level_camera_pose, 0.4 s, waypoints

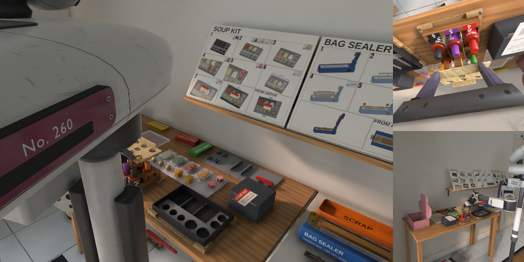R -250 514 852, 39 81 45, -76 0 65, 89. Base. Camera 660, 1 44 90, 100 -3 0
R438629463539581545424500565089 B500500500

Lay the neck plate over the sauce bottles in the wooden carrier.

R433633458539580546424501565079
